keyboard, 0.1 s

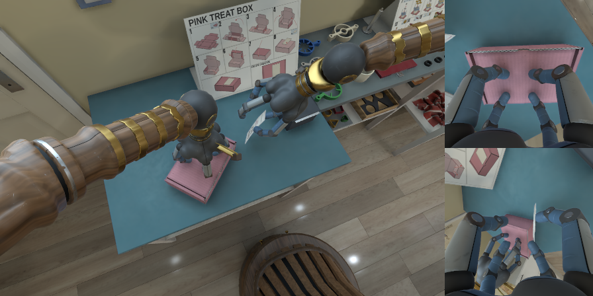R 113 606 360, -54 84 5, 22 19 -96, 69, tips 0 -44 179, 58 0 176, 0 44 179, -44 0 178. L -52 680 253, -3 100 2, 27 3 -96, 64, tips 0 42 178, 41 0 179, 1 -42 179, -44 2 179. Base. Camera 763, 2 93 38, 100 -2 0

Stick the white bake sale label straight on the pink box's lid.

R> d3 r3 w9 k1 l1 index -3 0 1 L> d1 f1 x1 ring 1 0 0
